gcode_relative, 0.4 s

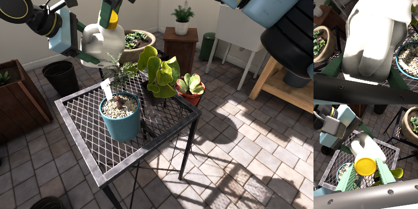R 522 167 387, 34 48 -81, 94 -22 26, 46. L 559 252 284, 57 -42 -71, -82 -25 -51, 82. Camera 103 8 502, 71 7 -70, 10 -100 0

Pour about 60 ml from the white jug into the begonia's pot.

T1 G91 G1 X-0.1 Y-0.5 Z0.4 A-20.5 B-14.6 C37.7 S36.2
T2 G91 G1 X0.2 Y-0.4 Z0.1 A-0.3 B0.2 C-0.2 S72.6
